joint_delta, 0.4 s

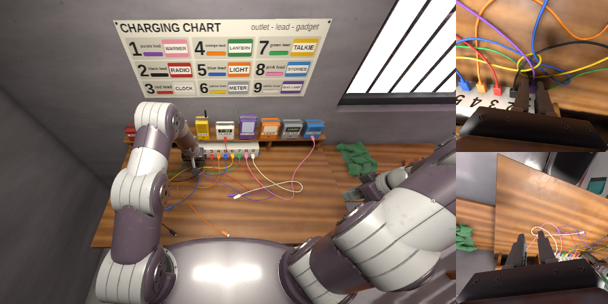R joints 57 12 21 113 29 41 -108, 296 -417 1027, 24 21 -95, -48 87 8, 26. L joints -5 57 3 98 -13 6 18, 550 151 863, 29 0 -96, -1 100 0, 16. Torso joints 751. Base. Head 0 52. Camera 18 -2 1620, 61 0 -79, 0 -100 0

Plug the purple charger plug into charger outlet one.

R500500500500500500500500 L500512490487527511468484 B500500500
